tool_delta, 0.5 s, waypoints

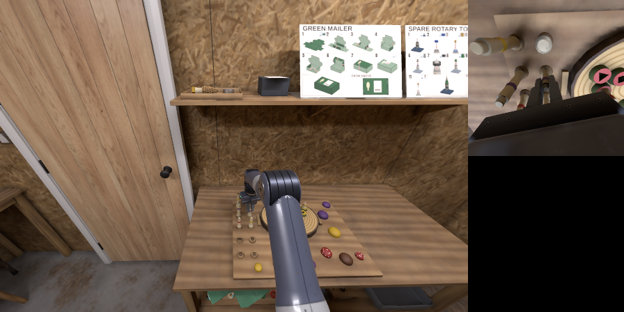R 89 680 610, 0 100 -1, 96 0 28, 14. Base. Camera 760, 0 49 87, 100 0 0

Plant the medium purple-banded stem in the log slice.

R476536431500500520486 B500500500
